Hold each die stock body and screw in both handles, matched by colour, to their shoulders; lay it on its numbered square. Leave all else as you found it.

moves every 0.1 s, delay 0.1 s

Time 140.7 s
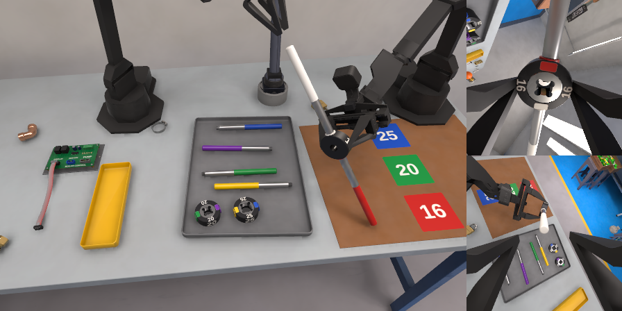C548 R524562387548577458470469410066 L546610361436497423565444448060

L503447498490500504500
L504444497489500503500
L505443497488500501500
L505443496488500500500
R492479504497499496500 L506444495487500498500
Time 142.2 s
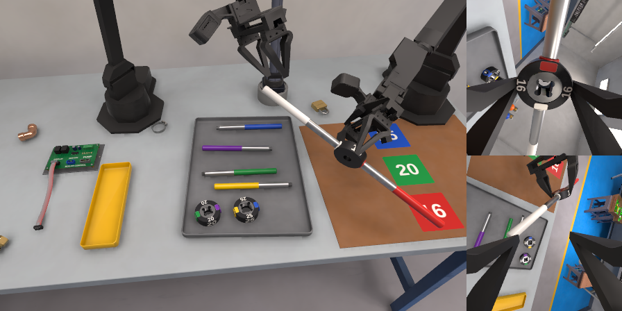C548 R521581374541584464543447427066 L553612354436524427516412456060

R475552467484451523500 L521461482490506479500
R473552468485452521500 L525464481494505479500
R471551470486452520500 L529471478500504480500
R469550472487452519500 L534479476506502481500
R467550474487452517500 L539487476513499482500
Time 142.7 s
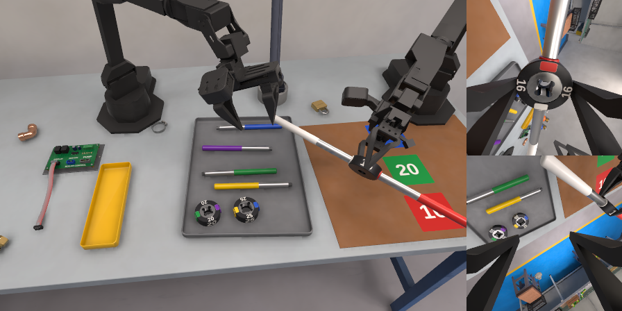C548 R511601362536589472591459488066 L562618348444551434478415453060

R465550476488452516500 L544494476518496483500
R463549478488452514500 L549499477520494483500
R461548480488452513500 L552503479521492483500
R460547482489454512500 L555502482522491484500
R460546484489456510500 L555499485522489485500
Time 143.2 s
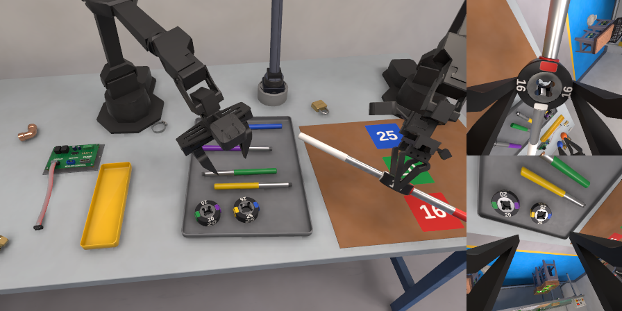C548 R498621353533592480581484556066 L580625343465581453461442429060

R463544487490461508500 L554497488521487486500
R466541489492467506500 L553497491521485487500
R472535491494476504500 L551498493519483489500
R478529493496484503500 L549500496518482491500
R486521494 L545508501515482492500
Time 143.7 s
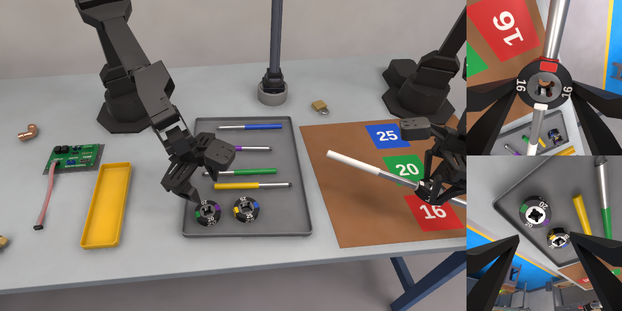C548 R485638348532594485545499590066 L601632342489598481467478408060

R492514496498496500500 L539514506513484493500
L530517507508488495500
R498503498 L522516508504491497500
L514513507
L508508503499497500500
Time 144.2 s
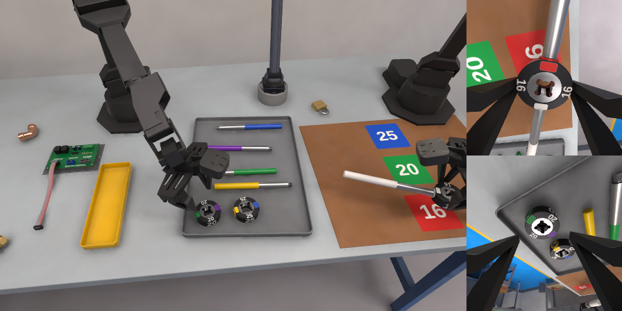C548 R482643347532594485540501592066 L614641346500600497484497401060

L503501500
hold
hold
hold
R499501498499501500500 L501494498498500501500
R498505498 L501498498498501501500
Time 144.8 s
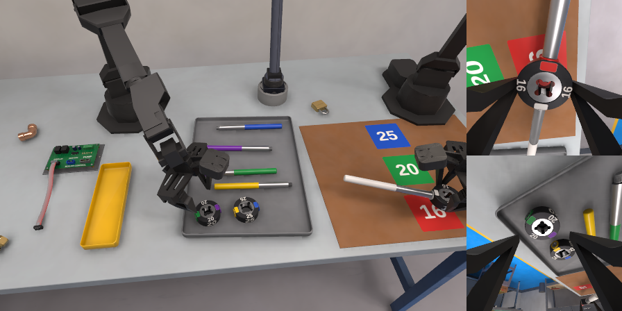C548 R482643347532594485540501592066 L616644347500600498485498401060

R497513498499501501500 L502504499
R498519498 L503509500
R500522497 L503512500
R503522496 L503514500
R508518494 L501515499
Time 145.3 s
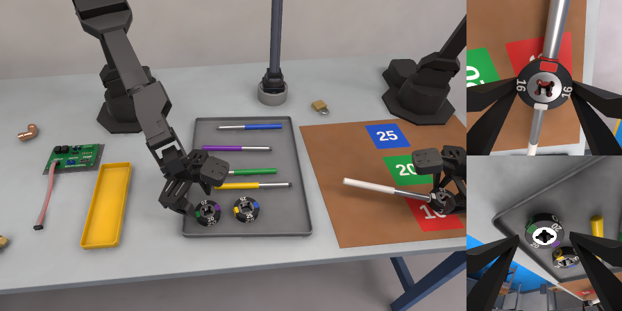C548 R481649347531594484540502591066 L617649348500600499484499401060

R512513491498499499500 L500514498
R513508491 L499513497
R512502491 L499511497
R509499493498500499500 L499508497
L499504497
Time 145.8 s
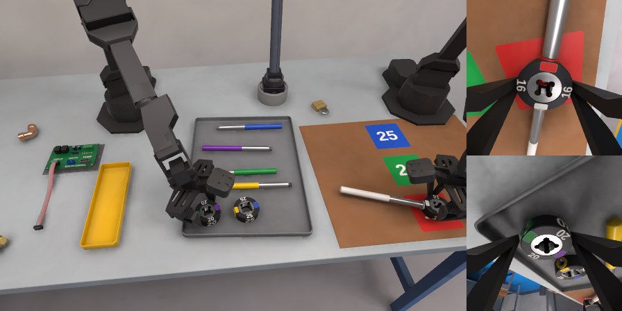C548 R484655345530594484540502592066 L617658349500600499484499401060

L499501497
hold
hold
R504494496498500499460
R504494496498500499460
R504494496498500499460
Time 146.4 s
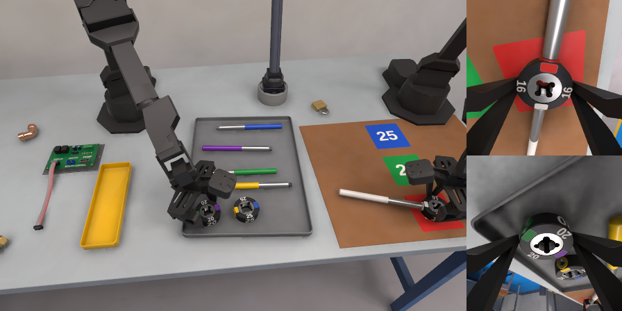C548 R485656345530594484540503592062 L617658349500600498484498401060

R503494495498500499460
R503494495498500499490
R503494495498500499490
R503490494498500498490 L498494495497499501500
R504483491497500498500 L497483491495500502500
R505476489 L496478489494500502510
R507471486 L496477489
R508467485496501498500
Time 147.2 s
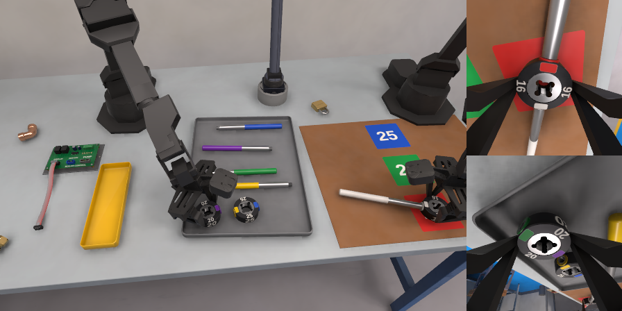C548 R485654344530594485539503592059 L617658348500600498484498401066

R509463484
R510462484
R513462485497500498500
R520464489497498498500 L497478492
R529468494498496498500 L497476492
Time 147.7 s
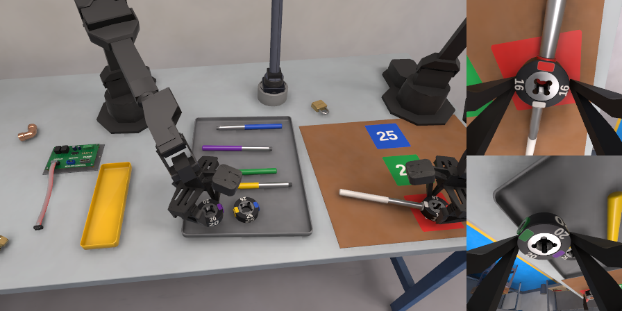C548 R487646340530594484540503592059 L617657348500600498484498401066

R541474502498495498500 L496471491
R553480511498493499500 L495465490494500503500
R562483518498492499500 L492457489494498503500
R568486524498490499500 L489450489494494503500
R569487529498490498500 L484444490494487503500
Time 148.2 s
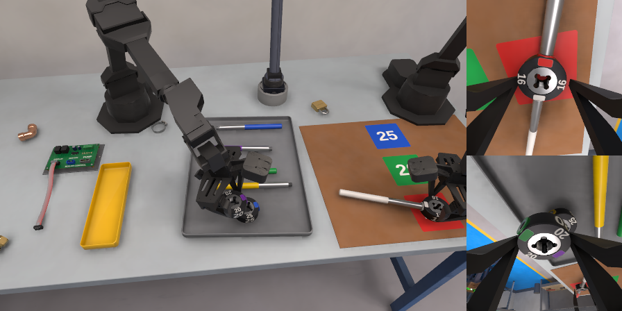C548 R503641344531594486533503594059 L616654348500600499485499401066

R568487532498490498500 L478442492494479504500
R566487535498490498500 L473446498495470504500
R564487538498490498500 L467451505496460505500
R562488541498490498500 L463455511497452505500
R561488544498491498500 L460458516497446505500
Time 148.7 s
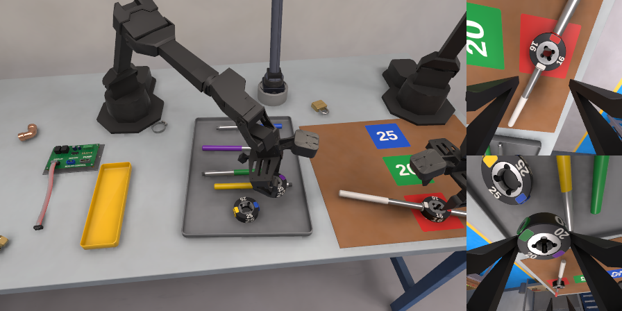C548 R527641357532594490521503598059 L609641348499600498523498403066

R559488547498491498500 L460459519497445505500
R556488550498491497500 L462461521497445505500
R554488552498491497500 L465462521497450505500
R552488554498491497500 L470464519497456504500
R548489553498492497500 L475467515497466504500
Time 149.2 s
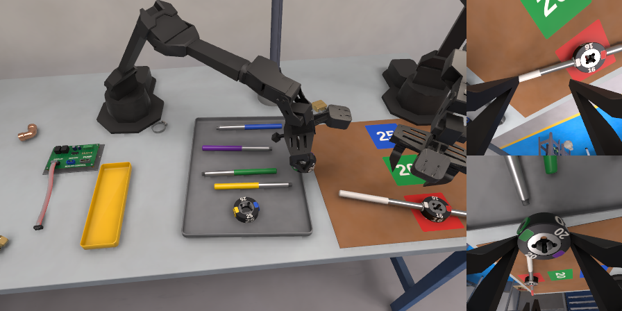C548 R547642377533594494509503600059 L596634356499600499584501446066

R542491550498493497500 L481470511496475504500
R533497543498494497500 L487473506496485504500
R522505534
R513511523499497498500
R507514513 L496478498495499503500
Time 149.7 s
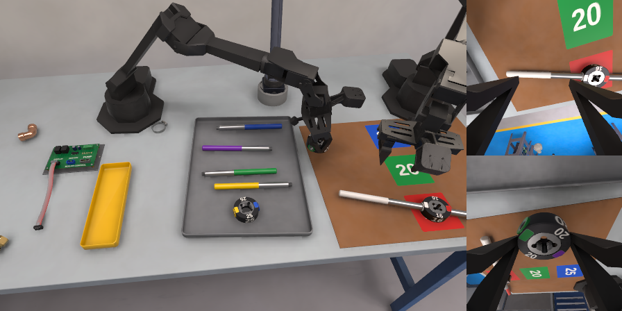C548 R559645394533594496501504600059 L590632360499600500596501472066

R503516507
R502515503
R503512501500500497500
R503509501
R504505501
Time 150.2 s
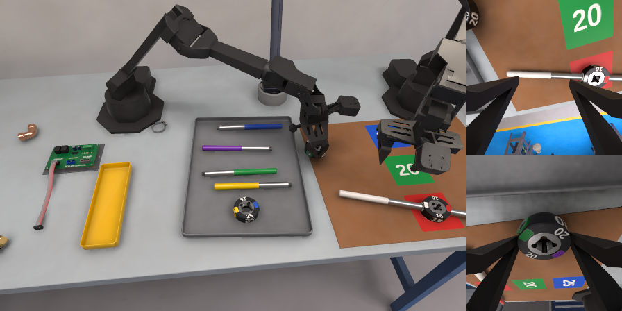C548 R559654397533594496500504600059 L590632360499600500596501472066

R504501500
R504497499
hold
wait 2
R505480498498500496500
R507467496498500494510
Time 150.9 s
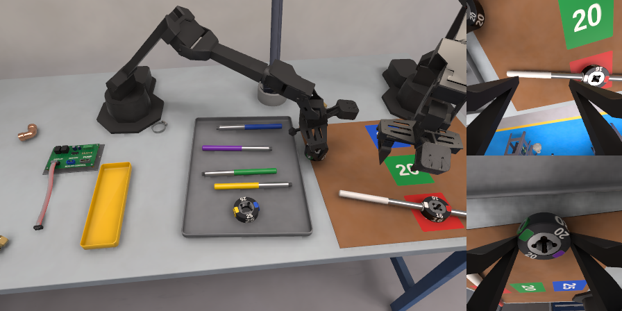C548 R559657397534594497500504600059 L590631360499600500596501472066

R508464496497500494500
R508463496
hold
R507465496
R507464496
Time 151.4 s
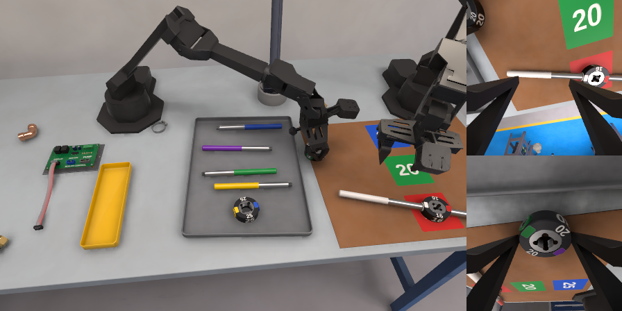C548 R559656397534594496500504600066 L590631360499600500596501472066

R507461496
R507455496
R507447496
R505439495
R501434494497501494500
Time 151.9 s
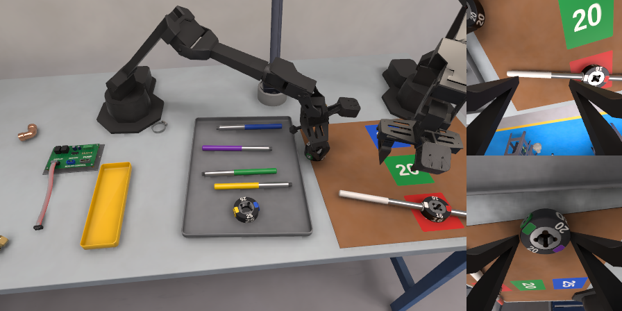C548 R559654397533594497499504600066 L590631360499600500596501472066

R495436493497502495500
R489441493498502497500
R482447493498501498500
R475454494498501499467
R469460495497501500500
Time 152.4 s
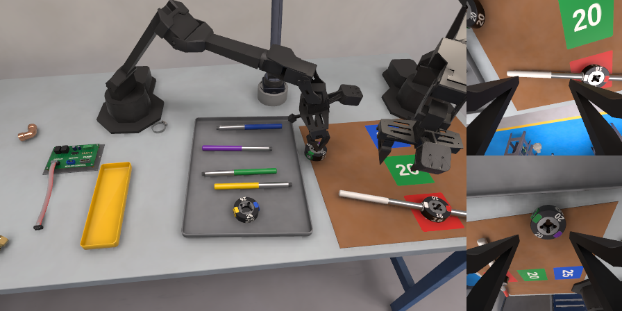C548 R556643396531595496500504600066 L590631360499600500596501472066

R465463495497501501500
R462466496498501501500
R460468497498501502500
R457470498498501502500
R456471499498501502500
